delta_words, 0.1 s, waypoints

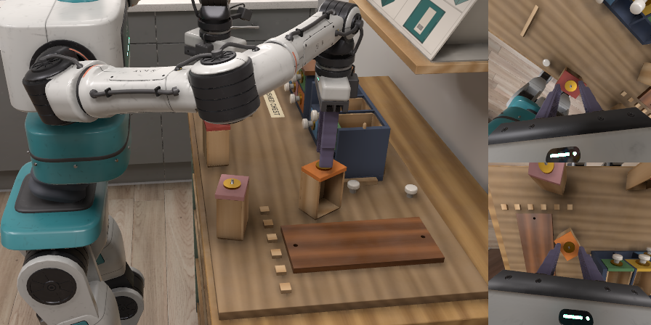R 162 578 1008, 0 100 0, 2 0 100, 46. L -52 584 1201, 0 100 0, 80 0 -59, 46. Base. Camera 724, 1 51 86, 100 -2 0

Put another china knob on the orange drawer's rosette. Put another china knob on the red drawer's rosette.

R left 15 up 27 away 18 ccw 25 L left 4 up 17 away 19 ccw 5 B500500500
